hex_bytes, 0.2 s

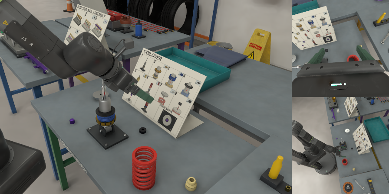R -11 383 663, 61 70 37, 49 4 -87, 106. Base. Camera 724, 1 52 85, 100 -2 0

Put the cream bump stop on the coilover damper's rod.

7E4A5F92088E8B277809A800800800
